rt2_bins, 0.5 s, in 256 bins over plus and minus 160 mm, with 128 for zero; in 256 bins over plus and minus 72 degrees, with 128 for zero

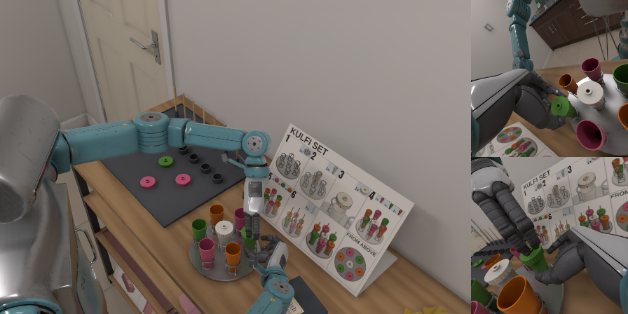R 564 59 81, -34 83 -44, 93 38 0, 30, tips 15 16 124, 15 78 125, 7 44 73. L 554 84 141, 0 0 -100, 29 96 0, 55, tips 16 -12 124, 21 -82 126, 4 -82 125. Base. Camera 275 -646 1083, 23 71 -67, 95 -30 1

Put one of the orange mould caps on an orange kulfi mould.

0 133 117 173 128 128 128 175 128 128 128 128 128 128 128 128 128 128 128 156 128 128 128 110 128 128 128 128 128 128 128 128 128 128 128 128
